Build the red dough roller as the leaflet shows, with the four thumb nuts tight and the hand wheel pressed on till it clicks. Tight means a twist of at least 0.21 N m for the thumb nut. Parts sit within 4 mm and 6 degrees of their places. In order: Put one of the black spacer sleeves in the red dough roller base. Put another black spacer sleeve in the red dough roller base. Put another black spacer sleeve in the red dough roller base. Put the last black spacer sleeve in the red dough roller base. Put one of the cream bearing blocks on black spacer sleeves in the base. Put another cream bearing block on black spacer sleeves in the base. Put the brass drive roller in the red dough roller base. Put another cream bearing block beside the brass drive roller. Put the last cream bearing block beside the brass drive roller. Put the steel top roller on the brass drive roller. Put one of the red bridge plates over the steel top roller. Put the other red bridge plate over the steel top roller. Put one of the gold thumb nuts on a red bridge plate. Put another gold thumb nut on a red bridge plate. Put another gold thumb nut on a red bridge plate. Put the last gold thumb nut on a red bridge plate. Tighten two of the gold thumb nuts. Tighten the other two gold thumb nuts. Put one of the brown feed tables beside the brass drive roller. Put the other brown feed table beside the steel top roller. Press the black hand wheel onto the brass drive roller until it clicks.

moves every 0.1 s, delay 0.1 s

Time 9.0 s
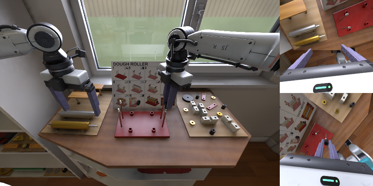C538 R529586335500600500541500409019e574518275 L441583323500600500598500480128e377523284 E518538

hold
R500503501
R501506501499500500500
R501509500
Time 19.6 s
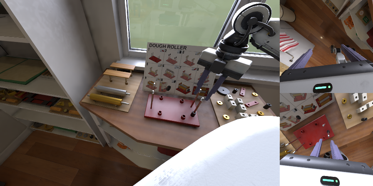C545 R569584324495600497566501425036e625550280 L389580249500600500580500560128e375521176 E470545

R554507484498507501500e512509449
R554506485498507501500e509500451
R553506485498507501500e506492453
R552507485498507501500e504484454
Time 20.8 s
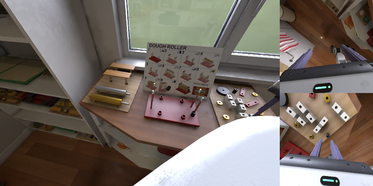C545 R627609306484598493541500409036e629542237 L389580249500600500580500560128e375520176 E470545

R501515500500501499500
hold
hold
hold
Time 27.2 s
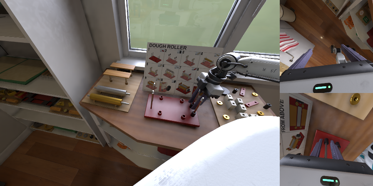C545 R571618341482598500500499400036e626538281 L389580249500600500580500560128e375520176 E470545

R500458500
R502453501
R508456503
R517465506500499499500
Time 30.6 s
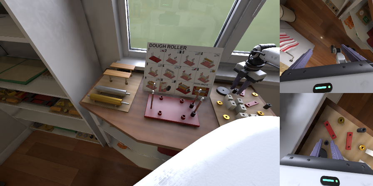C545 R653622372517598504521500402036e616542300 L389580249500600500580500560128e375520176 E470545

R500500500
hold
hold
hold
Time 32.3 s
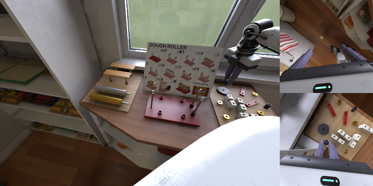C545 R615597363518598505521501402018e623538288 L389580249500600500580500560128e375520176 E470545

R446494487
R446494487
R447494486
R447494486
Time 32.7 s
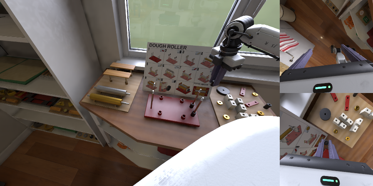C545 R595594358518598504520501402018e622538290 L389580249500600500580500560128e375520176 E470545

R448493487
R448493487
R448493487
R448493487e478498527
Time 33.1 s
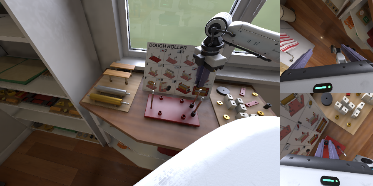C545 R572591352518598504520500402018e616538299 L389580249500600500580500560128e375520176 E470545

R448493488e475496528 Le500499500
R448493488e472497528
R448492487e468497528
R448492487e465494527
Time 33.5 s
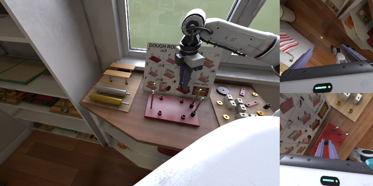C545 R546587346518598504520500402018e602537314 L389580249500600500580500560128e375520176 E470545

R448493487e465489524
R450494487e464480520
R452493488e465476516
R459493490e468480512
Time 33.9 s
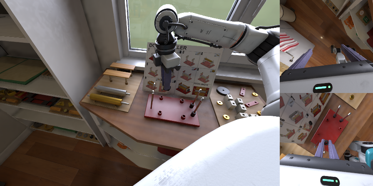C545 R524584341518598504520500402018e585529324 L389580249500600500580500560128e375520176 E470545

R469496492e473484508
R480498496e483489504
Re494494501
hold
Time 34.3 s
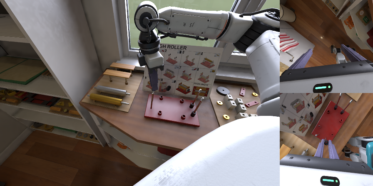C545 R515583339517598504520500402018e577524326 L389580249500600500580500560128e375520176 E470545

hold
R500500499
hold
R500501500
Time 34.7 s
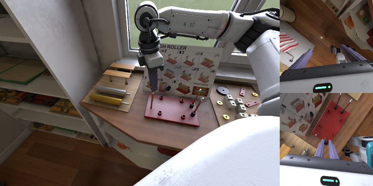C545 R515583338517598504521500402018e577524326 L389580249500600500580500560128e375520176 E470545

R500504502
R500507502
R500509501
R501514500
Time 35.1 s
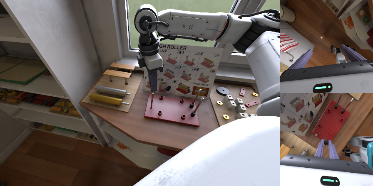C545 R515586339517598504521500402018e577526326 L389580249500600500580500560128e375520176 E470545

R500522500500500501500
R500529500
R500534500
R500536500
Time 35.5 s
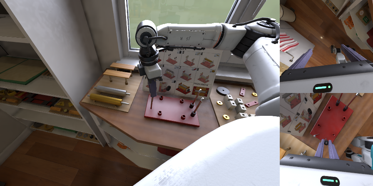C545 R515596339517599503521500402018e578529327 L389580249500600500580500560128e375520176 E470545

R500536500
R500535500
R500533500
R500528500
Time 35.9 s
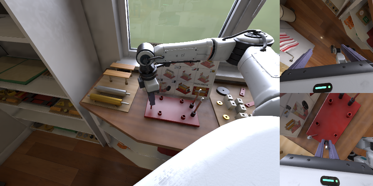C545 R515612339517599503521500402018e578536327 L389580249500600500580500560128e375520176 E470545

R500521500e499505500
R500513500
R500505500
hold
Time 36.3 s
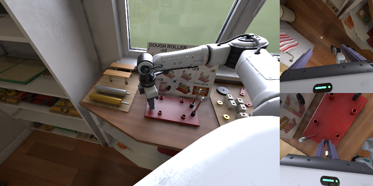C545 R515619339516599504521500402018e577538328 L389580249500600500580500560128e375520176 E470545

hold
R500501500500500500518
hold
hold
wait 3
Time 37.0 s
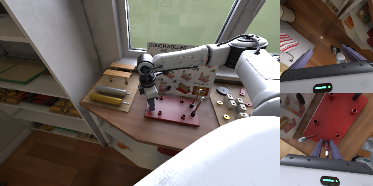C545 R515620339516599504521500402036e577538328 L389580249500600500580500560128e375520176 E470545

R500497500
R500483500
R500467500
R500455500
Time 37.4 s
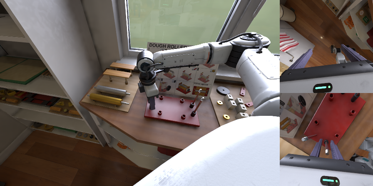C545 R515612339516599504521500402036e578536327 L389580249500600500580500560128e375520176 E470545

R501449500
R503447500
R508450500e506478495
R524460500e519484490
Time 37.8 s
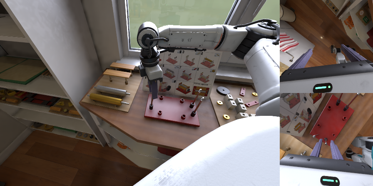C545 R516592339516599504521501402036e579530326 L389580249500600500580500560128e375520176 E470545

R539472501500501499500
R549486501500502499500
R552496501
R553504501499502499500
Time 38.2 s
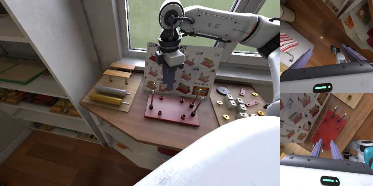C545 R536582339516599504519501402036e597528317 L389580249500600500580500560128e375520176 E470545

R553507501499502499500
R553509501500502499500
R553509501500502499500
R553508501500503499500
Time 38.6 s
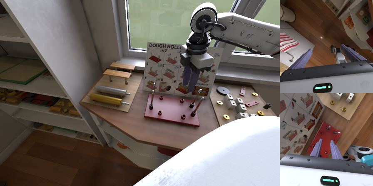C545 R559586339516599503516500401036e613535303 L389580249500600500580500560128e375520176 E470545

R553508501
R553508501500502500500
R553509501500502500500
R553509501500502499500e514512468
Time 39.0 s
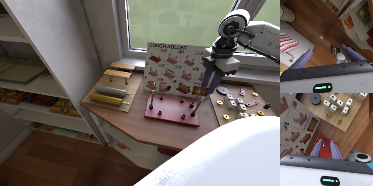C545 R583589340516599502513500401036e623541286 L389580249500600500580500560128e375520176 E470545

R552508501500502499500e512509470
R552508501500503499500e510500472
R553509501e509494472
R553508501500502499500e507492476
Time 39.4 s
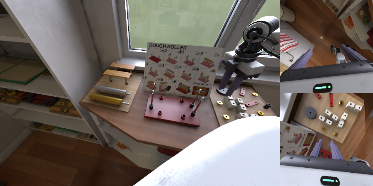C545 R603593340516599501510500400036e627543276 L389580249500600500580500560128e375521176 E470545

R553508501501502499500
R552508501501502499500
R552508501500502499500
R553508502500502499500
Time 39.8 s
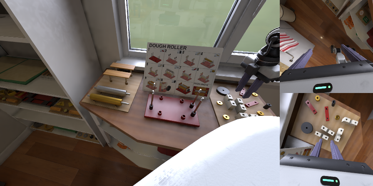C545 R627597340517599501507500400036e630541267 L389580249500600500580500560128e375520176 E470545

R553509502501503499500e500503498
R552509501
R552509501500502500500
R552511502500502500500
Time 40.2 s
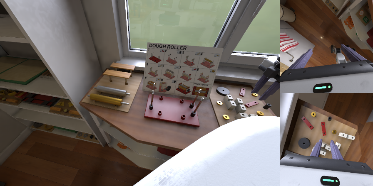C545 R653601340516599500503500400036e630541267 L389580249500600500580500560128e375521176 E470545

R550514502500502499500
R546519502e496503517
R539522502501501499500
R525523502
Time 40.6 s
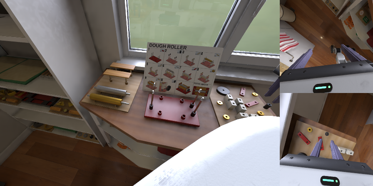C545 R673608340516599499500499400036e628540274 L389579249500600500580500560128e375520176 E470545

R513521502
R504513503
hold
R499500501
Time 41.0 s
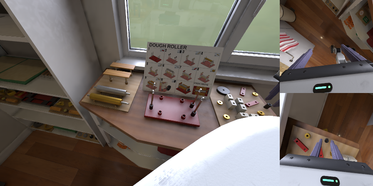C545 R677614341517599500500500400036e627541277 L389579249500600500580500560128e375520176 E470545

R500500500
R500502500
R501508499
R502515499
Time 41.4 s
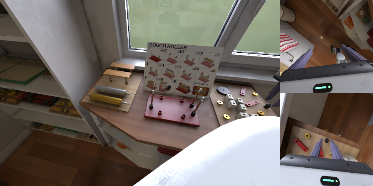C545 R677615341517599500500500400036e627541277 L389579249500600500580500560128e375520176 E470545

R503516500
R502513500
R501508500
hold
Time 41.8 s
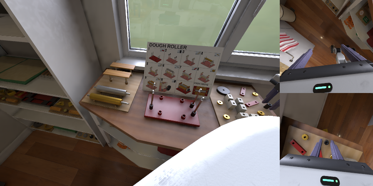C545 R678621341517599500500500400036e627542278 L389579249500600500580500560128e375520176 E470545

hold
hold
R500500500500500500464
hold
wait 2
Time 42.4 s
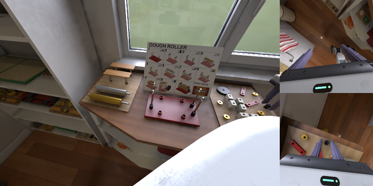C545 R678621341517599500500500400019e627542278 L389579249500600500580500560128e375520176 E470545

hold
hold
R496493500
R489481500
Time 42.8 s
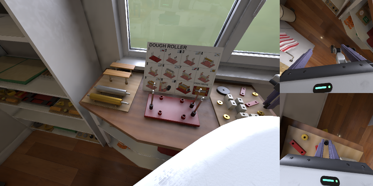C545 R678621341517599500500500400018e627542278 L389579249500600500580500560128e375520176 E470545

R478475500e505498484
R463477502500501500500e505500481
R453481504500502500500e504499484
R450484503e502500489
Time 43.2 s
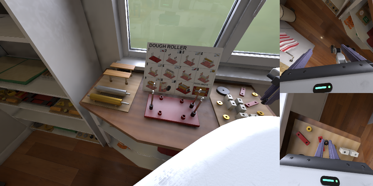C545 R663611342518598501499501400018e629541270 L389580249500600500580500560128e375520176 E470545

R449486503499502501500
R449487503
R449488503499502501500
R448488503499503501500
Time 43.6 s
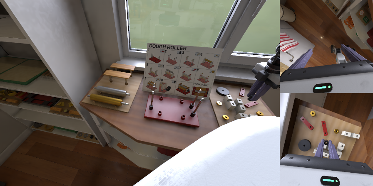C545 R641605343518598500496500400018e629541268 L389581249500600500580500560128e375521176 E470545

R448488504e498501510
R449488504500502501500e497503513
R449488504500502501500
R448487503499502501500
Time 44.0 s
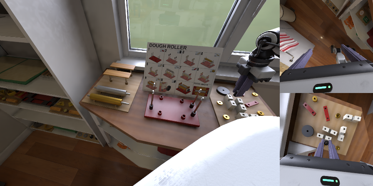C545 R618599345518598500493501400018e628540274 L388580249500600500580500560128e375520176 E470545

R449488503499503501500
R449488504
R449488503500502500500
R449487503500502500500
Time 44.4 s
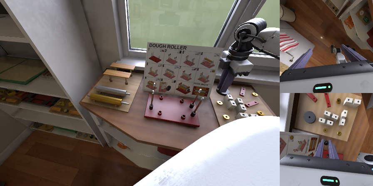C545 R596593347518598499490500401018e624539285 L389580249500600500580500560128e375520176 E470545

R450487503500502501500
R450488503499502501500
R450488504499502501500
R449487504500502500500
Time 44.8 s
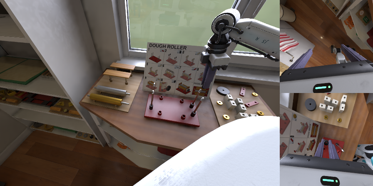C545 R573588348517598497486500401018e615538300 L389580249500600500580500560128e375520176 E470545

R449487503500502500500e471492532
R450487503500503501500e470490530
R450487504e468490528
R449488504500502500500e464487527
